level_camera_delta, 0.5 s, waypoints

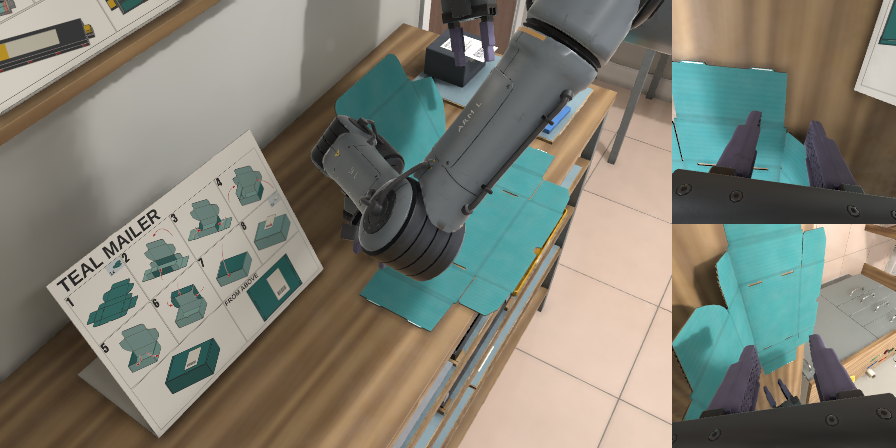R 264 780 1200, 14 79 -59, 81 -43 -39, 50. L 57 940 837, 0 100 0, -77 0 63, 45. Base. Camera 1872, -1 72 69, 100 1 0

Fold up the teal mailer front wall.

R500500500500500500500 L474500526500500500500 B466508500
